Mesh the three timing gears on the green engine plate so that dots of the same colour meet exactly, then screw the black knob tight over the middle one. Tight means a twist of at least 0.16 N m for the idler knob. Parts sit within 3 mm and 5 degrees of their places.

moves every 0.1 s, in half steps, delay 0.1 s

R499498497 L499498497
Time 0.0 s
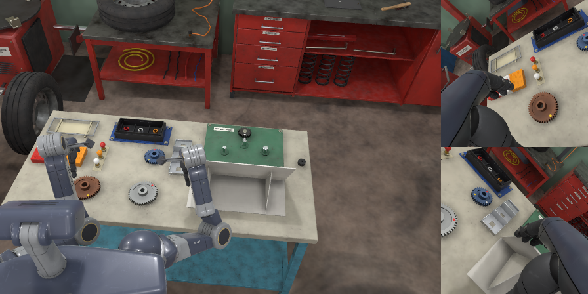C548 R478787484500600500482500598096t515488623i521606624m504606625r487607622l472604602e505802428 L381772480500600500518500402096t515512623i521394624m504394625r487393622l472396602e397788421

R499494497 L499496497
R499484497e500488500 L499486497e500488500
R497472497e498474499 L497472497e500474500
R497460497e498462499 L497460497e500462500
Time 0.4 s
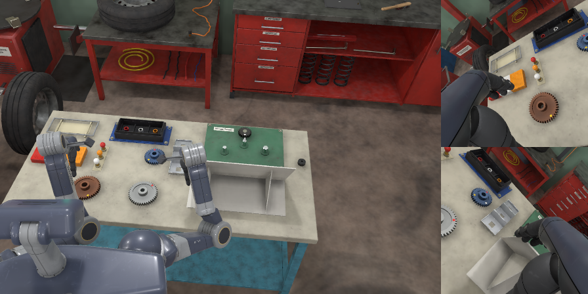C548 R478784484500600500482500598096t515488623i521606624m504606625r487607622l472604602e505800428 L381770480500600499518499402096t515512623i521394624m504394625r487393622l472396602e397787421

R497452497e499454502 L497452497e499454502
R499446497e501450504 L499446497e499448504
R499448497e501452504 L499448497e499452504
R499456497e500458500 L499458497e500460500
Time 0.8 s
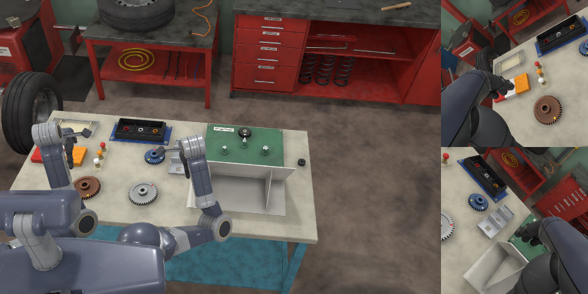C548 R478774484500600500482500598096t515488623i521606624m504606625r487607622l472604602e505790428 L381759480500600499518500402096t515512623i521394624m504394625r487393622l472396602e397776422

R499456497e500458500 L499458497e500460500
R499456497e500458500 L497456495e500458500
R497458497e500460500 L497456495e500458500
R497458497e500462500 L499460497e500460500
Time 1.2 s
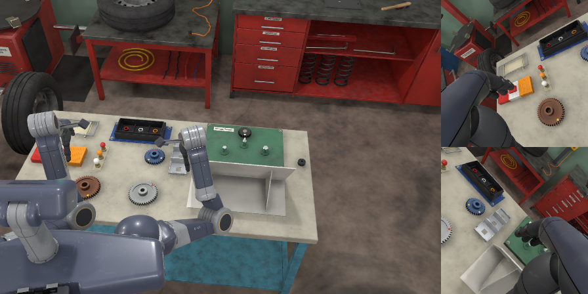C548 R478763484500600500482500598096t515488623i521606624m504606625r487607622l472604602e505779428 L381749480500600500518500402096t515512623i521394624m504394625r487393622l472396602e396765422

R499460497e500462500 L499462497e500462500
R499462497e498464499 L497462497e500464500
R499462497e498464499 L497462497e500462500
R497458497e500460500 L499460497e500460500
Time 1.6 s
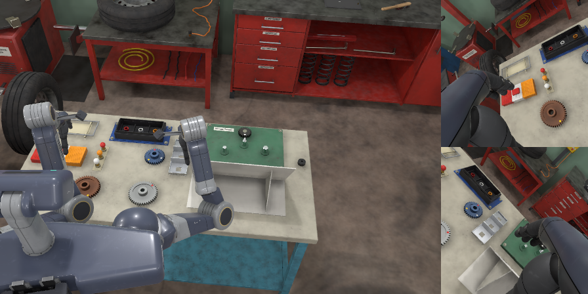C548 R478756484500600500482500598096t515488623i521606624m504606625r487607622l472604602e505772428 L381742480500600499518500402096t515512623i521394624m504394625r487393622l472396602e397758422

R497458497e500462500 L499460497e500462500
R499466496e499468497 L497466497e499468497
R499480496e498480493 L497480497e499478496
R497492497 L499492496
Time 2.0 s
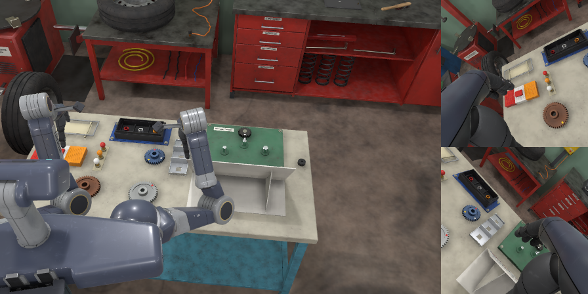C548 R478749484500600500482500598096t515488623i521606624m504606625r487607622l472604602e505764428 L381734480500600500518500402096t515512623i521394624m504394625r487393622l472396602e397750422

hold
hold
R499496497
hold
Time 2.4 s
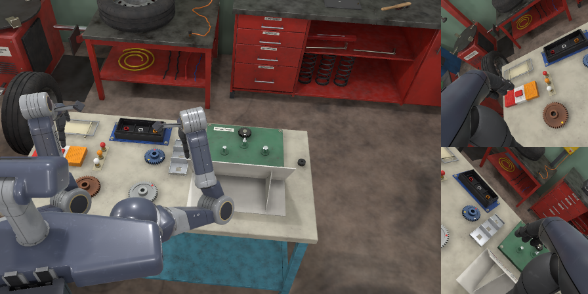C548 R478748484500600500482500598096t515488623i521606624m504606625r487607622l472604602e505763427 L381734480500600499518499402096t515512623i521394624m504394625r487393622l472396602e397749421

hold
Rr500497501 L497498497
Ri501500500m501500500r500476499l501488505
Ri502500500m502500500r501442481l505457504
Rr502440455l507437481
Rr502461450l505449456
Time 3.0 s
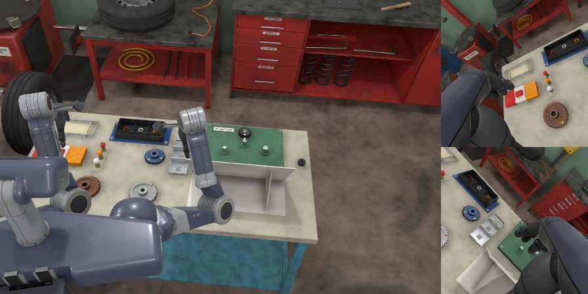C548 R478748484500600500482500598096t515488623i522605624m505606625r487563614l475576609e505763427 L381734480500600499518500402096t515512623i521394624m504394625r487393622l472396602e397749421

Ri501500500l503477458
Rr501499488
Rl500502493
R493502496t500505501i500491501m500494500r501501496l500501495 L494504494
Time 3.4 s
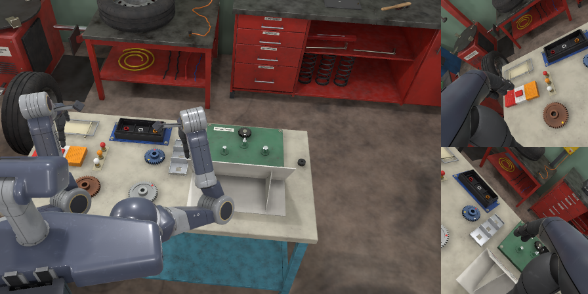C548 R478748484500600500482500598096t515488623i524605624m506606625r490539571l479538565e505763427 L381734480500600499518499402096t515512623i521394624m504394625r487393622l472396602e397749421

R482516490t500512501i500485501m500488500e505510485 L483520482e510516487
R468534482i500486500m500488500r500500497e511518470 L466538467e523524467
R453554471t500513500i500489500m500488500e516524455 L450558453e536530451
R440568465t500513500i500488500m500488500e521526446 L436572442e541528442
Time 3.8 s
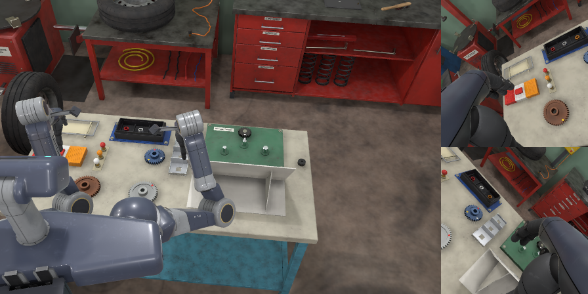C548 R475752482500600500482500598081t515498624i524591625m506596625r490540567l478539560e506765424 L378738477500600500518500402096t515512623i521394624m504394625r487393622l472396602e399752418

R436574463t500514500i500494500m501488500e522520444 L427578439500500500500e541518442
R436574463t500506500i500495500m501490500e514518450 L422576442e539500447
R436574463t500504500i500497500m500495500e495532463 L419574443e526498462
R435574465t500501500i500498500m500499500e475548471 L419574445e502516486
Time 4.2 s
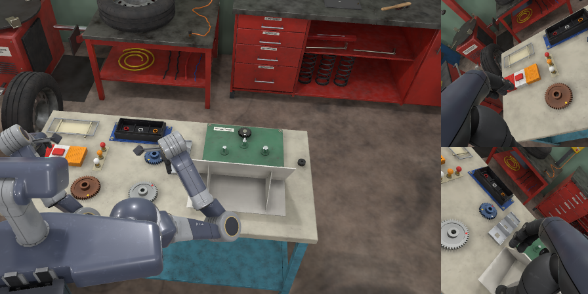C548 R460770474500600500482500598054t515512624i524581625m507581625r490540566l478539560e509772411 L361757463501600500517500402096t515512623i521394624m504394625r487393622l472396602e409756404

R435574465t500512499i500494500m500495499r500500498l501500499e467554473 L416572447e482534505
R435574465t500501500i500499500m500499500r500500499l501500500 L414568448e470538516
R436574463t500500501 L414568446e464536522
R442568465t500496500r500500501 L414568446e458534527
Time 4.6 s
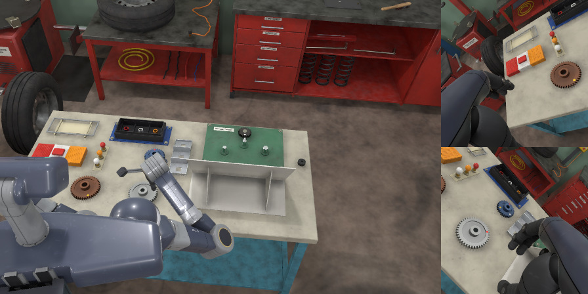C548 R446787467500600500482500598045t515518624i524577625m506578625r490540565l479539559e501784404 L343773452500600500517500402096t515512623i521394624m504394625r487393622l472396602e403763407

R452552472 L416568447e453532531
R468536482501500498500 L416568447e446532533
R484518491 L415568449e437534533
R495504496 L415568449e429534532
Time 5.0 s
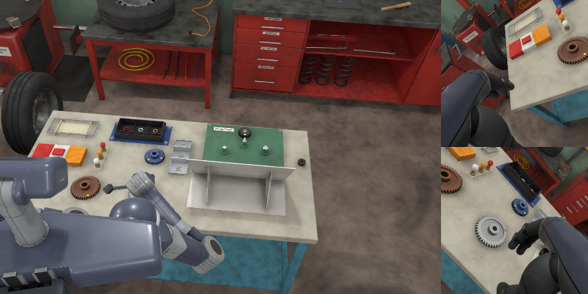C548 R438797462500600500482500598049t515515624i524579625m506579625r490540566l479539560e497788400 L327786442500600500517500402096t515512623i521394624m504394625r487393622l472396602e395768412

L416568447e424536529
L422564448e424534520
L435550459e438526512
L456534472
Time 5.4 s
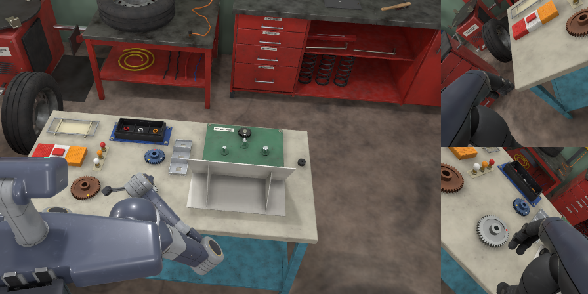C548 R437798462500600500482500598049t515515624i524579625m506579625r490540566l479539560e497789400 L307802429501600500517500402096t515512623i521394624m504394625r487393622l472396602e375777419

L479516485
L495504494
hold
hold
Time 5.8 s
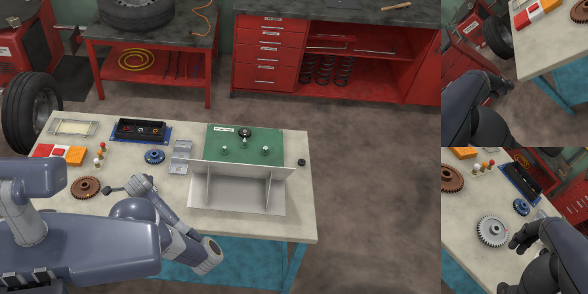C548 R437798462500600500482500598049t515515624i524579625m506579625r490540566l479539560e497789400 L303806427501600500517500402096t515512623i521394624m504394625r487393622l472396602e372778419

hold
hold
R497498495 L499498497
hold
R499498496
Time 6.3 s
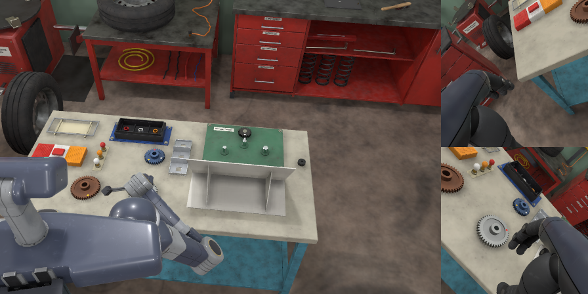C548 R437798461500600500482500598049t515515624i524579625m506579625r490540566l479539560e497789400 L303805427500600500517500402096t515512623i521394624m504394625r487393622l472396602e372778418

hold
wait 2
B500499500
B498495500
B497490501
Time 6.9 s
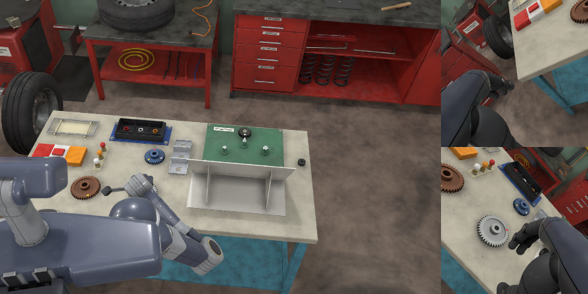C548 R437798461501600500482500598049t515515624i524579625m506579625r490540566l479539560e498789400 L303805427500600500517500402096t515512623i521394624m504394625r487393622l472396602e373778418

B495485502
B494481502
B493476502
L503498497 B492472502
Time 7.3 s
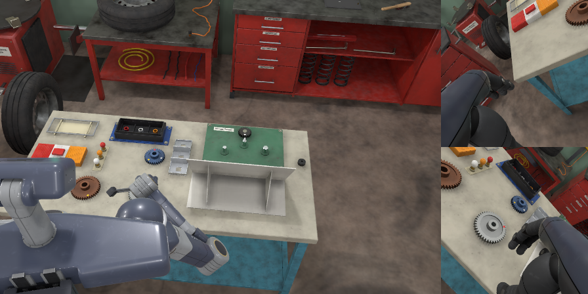C548 R443798460501600500482500598049t515515624i524579625m506579625r490540566l479539560e503789399 L309805426501600500518500402096t515512623i521394624m504394625r487393622l472396602e378778418

B490467503
B488463503
B487460504
B487456504
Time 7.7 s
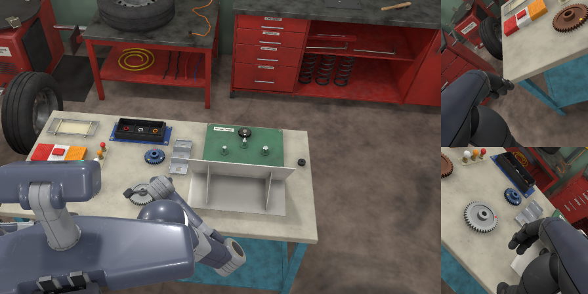C548 R456798459501600500481500598049t515515624i524579625m506579625r490540566l479539560e518789398 L323806423501600500519500402096t515512623i521394624m504394625r487393622l472396602e392778416

B486452504
B484449504
B483446505
B483443505
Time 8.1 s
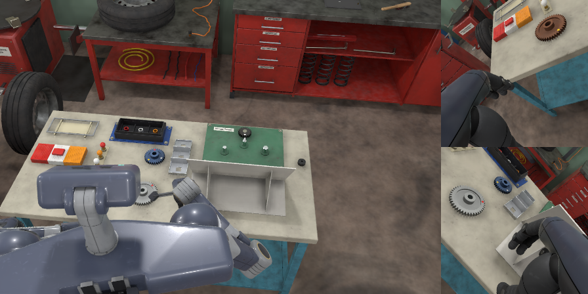C548 R479798457501600500480500598049t515515624i524579625m506579625r490540566l479539560e544789397 L347805419500600500520500402096t515512623i521394624m504394625r487393622l472396602e419778412

B482440505
B481438506
B480436506
B480434506
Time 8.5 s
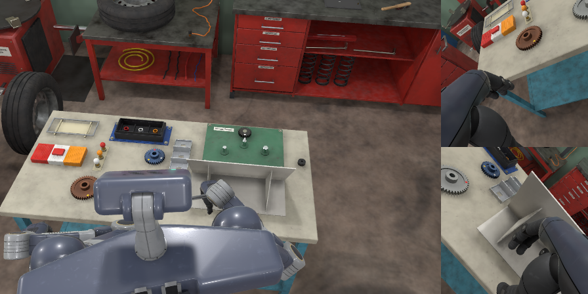C548 R505798455501600500478500598049t515515624i524579625m506579625r490540566l479539560e572789396 L373805415500600500522500402096t515512623i521394624m504394625r487393622l472396602e446778409

B480432506
B479431506
B479430506
B479430506
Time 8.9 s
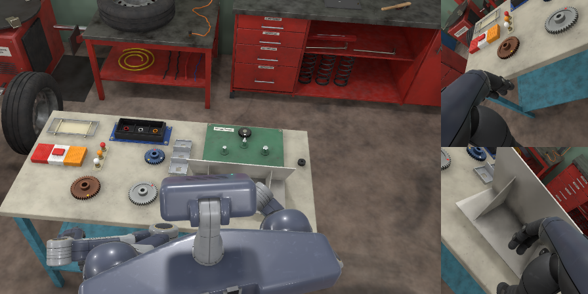C548 R531798453500600500476500597049t515515624i524579625m506579625r490540566l479539560e595789396 L399805411500600500523500403096t515512623i521394624m504394625r487393622l472396602e469778407

B479430506
B478430506
B478430507
B479430507
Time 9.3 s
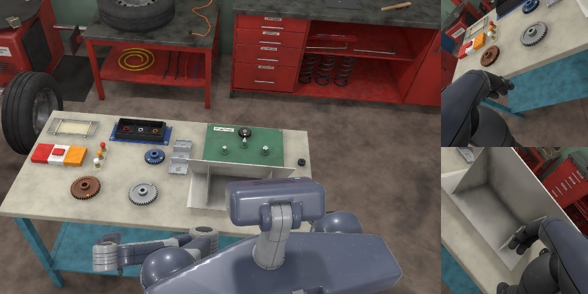C548 R565798452500600500474500597049t515515624i524579625m506579625r490540566l479539560e633789396 L434805407500600500525500403096t515512623i521394624m504394625r487393622l472396602e508778404

B480431506
B480433506
B480435506
B480437505
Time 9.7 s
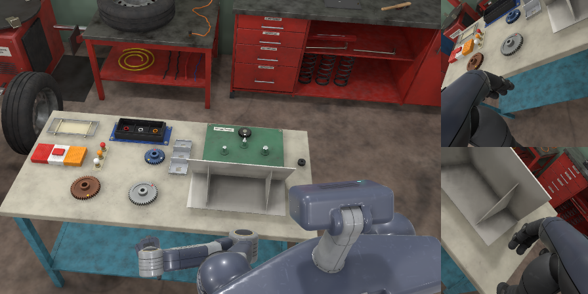C548 R591798452500600500473500596049t515515624i524579625m506579625r490540566l479539560e656789396 L461805404500600500527500404096t515512623i521394624m504394625r487393622l472396602e530778403

B481439505
B482441505
B483444505
B484447505
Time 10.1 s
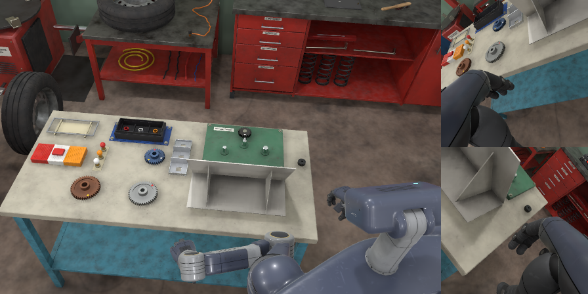C548 R617798451500600500471500596049t515515624i524579625m506579625r490540566l479539560e684789397 L488805402500600500529500404096t515512623i521394624m504394625r487393622l472396602e557778401

B485450505
B486453504
B487457504
B488462504
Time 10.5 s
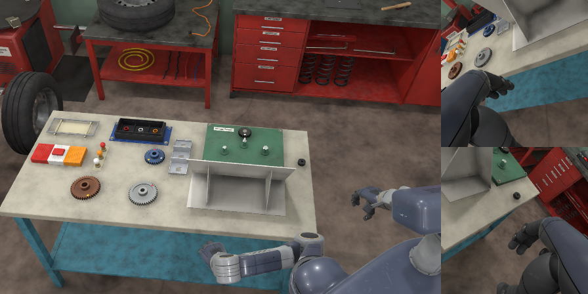C548 R641798452500600500470500595049t515515624i524579625m506579625r490540566l479539560e711789399 L513805400500600500530500405096t515512623i521394624m504394625r487393622l472396602e584778401

B489466503
B491469502
B492473502
B493478502
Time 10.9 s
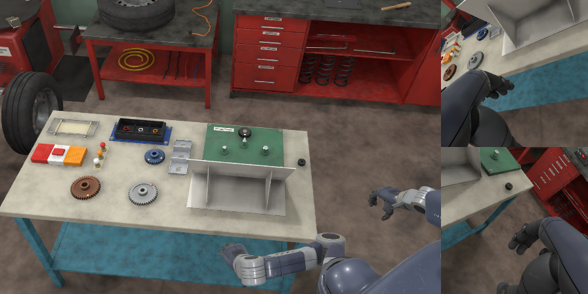C548 R654798452500600500469500595049t515515624i524579625m506579625r490540566l479539560e722789399 L526805399500600500531500405096t515512623i521394624m504394625r487393622l472396602e595778401

B495483502
B496488501
B497492501
hold
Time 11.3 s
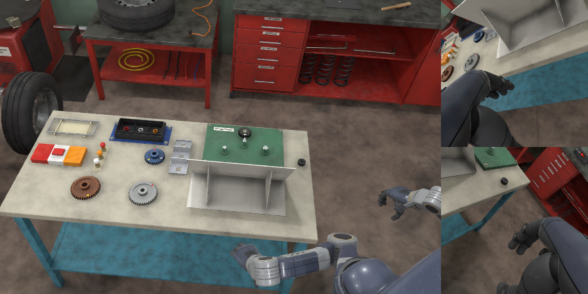C548 R662798452500600500468500595049t515515624i524579625m506579625r490540566l479539560e730789400 L534805399500600500531500405096t515512623i521394624m504394625r487393622l472396602e603778401

B502495503
B505489509
B508479518
B510471525
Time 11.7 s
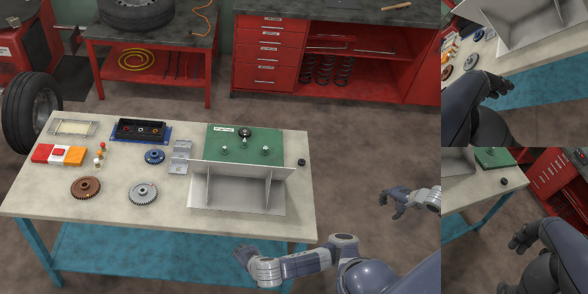C548 R662797453501600500467500594049t515515624i524579625m506579625r490540566l479539560e732789402 L535806398501600500533500405096t515512623i521394624m504394625r487393622l472396602e605778401

B514462531
B517455537
B519450543
B521445547
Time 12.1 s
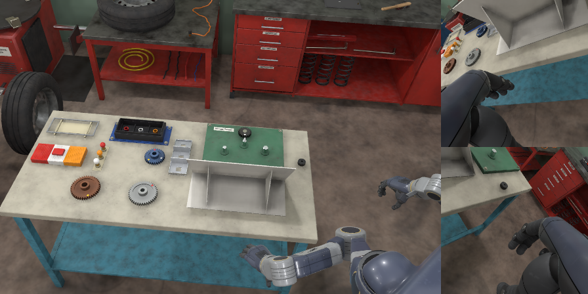C548 R665797465500600500459500591049t515515624i524579625m506579625r490540566l479539560e739789421 L544805399500600500541500409096t515512623i521394624m504394625r487393622l472396602e613778408

B524441550
B525439553
B525437554
B525437554
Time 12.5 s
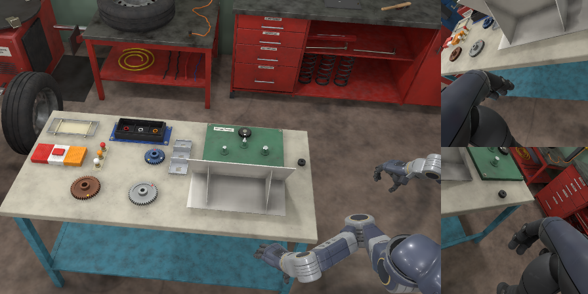C548 R667798488500600500444500583049t515515624i524579625m506579625r490540566l479539560e747789461 L559805402500600500556500417096t515512623i521394624m504394625r487393622l472396602e627778424

B525438552
B523441550
B522445547
B520450543
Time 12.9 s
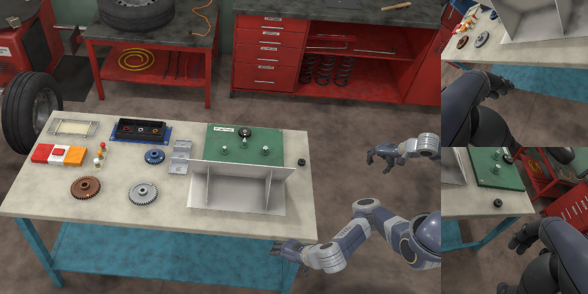C548 R665798509500600500431500573049t515515624i524579625m506579625r490540566l479539560e749789493 L572805407500600500568500427096t515512623i521394624m504394625r487393622l472396602e635778439

B517455538
B514462533
B511470526
B508479518
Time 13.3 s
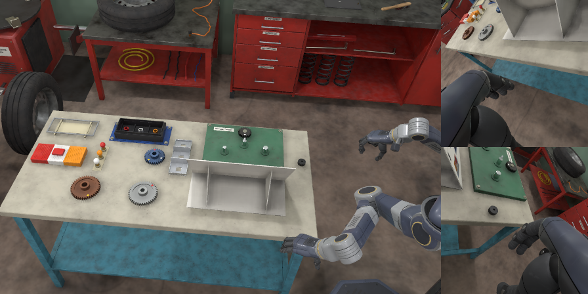C548 R662798523500600500424500565049t515515624i524579625m506579625r490540566l479539560e747789515 L581805411500600500576500435096t515512623i521394624m504394625r487393622l472396602e639778449

B505487510
B502494505
B502494506
B504487513
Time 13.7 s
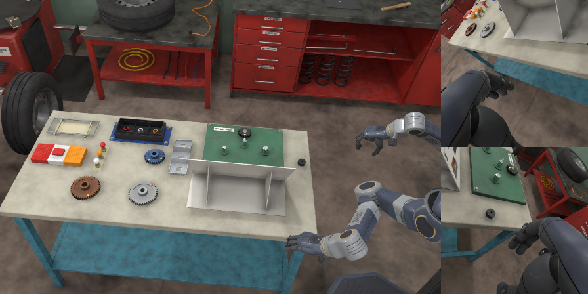C548 R661798526500600500422500562049t515515624i524579625m506579625r490540566l479539560e746789519 L583805413500600500578500437096t515512623i521394624m504394625r487393622l472396602e640778451

B508476521
B512467529
B516459536
B518453542
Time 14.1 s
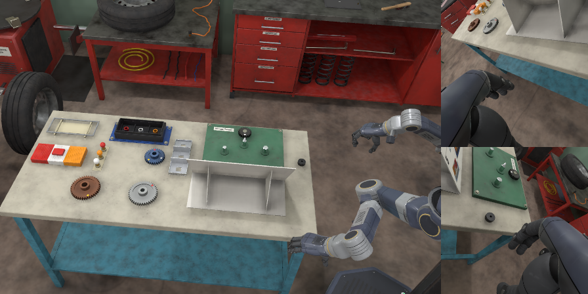C548 R658797531500600501418500558049t515515624i524579625m506579625r490540566l479539560e744789531 L587806413501600500581500442096t515512623i521394624m504394625r487393622l472396602e642778457

B520447548
B522443552
B524440555
B525438557
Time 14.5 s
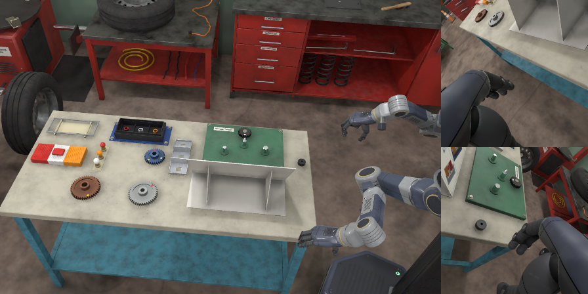C548 R650798548500600500411500546049t515515624i524579625m506579625r490540566l479539560e735789558 L596805420500600500589500454096t515512623i521394624m504394625r487393622l472396602e645778470

B525437558
B525438558
B524440556
B523443552
